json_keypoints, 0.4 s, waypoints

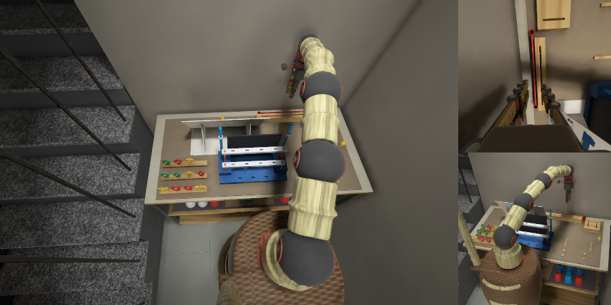R 819 -274 214, -1 1 -100, -99 10 1, 29. Base. Camera 48 179 1036, 47 -6 -88, -14 -99 0
{"arm": {"points": [820.0, -274.4, 333.7, 842.8, -276.1, 213.4, 794.5, -271.2, 214.0]}, "base": [0.0, 0.0, 0.000]}

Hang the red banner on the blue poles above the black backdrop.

{"arm": {"points": [820.0, -273.2, 240.3, 843.8, -275.5, 120.2, 795.5, -270.6, 120.4]}}
